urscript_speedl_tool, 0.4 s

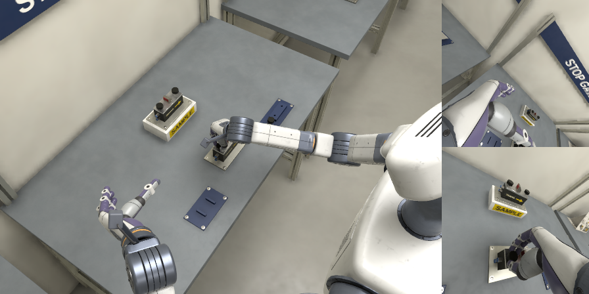R -7 1096 783, -1 100 -1, -42 0 91, 17, tips 15 31 124, 24 62 125, 6 62 125, -9 41 57, -22 41 51. L -191 732 413, 15 25 96, 92 -39 -4, 96, tips 15 12 123, 21 -106 124, 4 -106 125, -13 -107 122, -28 -104 102. Camera 1175, 0 82 58, 100 0 0

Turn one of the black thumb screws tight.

speedl(in_tool([-0.002, -0.002, 0.002, 0.01, 0.00, 1.28]), a=5) # right
rq_move(251) # right
set_thumb([0.000, -0.001, 0.000]) # right
set_index([0.001, 0.002, 0.000]) # right
set_middle([0.000, 0.000, 0.000]) # right
set_ring([-0.001, 0.006, -0.004]) # right
set_little([0.000, 0.000, 0.000]) # right
speedl(in_tool([0.000, 0.000, 0.000, 0.00, 0.00, 0.00]), a=5) # left
rq_move(0) # left
set_thumb([0.000, 0.000, 0.000]) # left
set_index([0.000, 0.000, 0.000]) # left
set_middle([0.000, 0.000, 0.000]) # left
set_ring([0.000, 0.000, 0.000]) # left
set_little([0.000, 0.000, 0.000]) # left
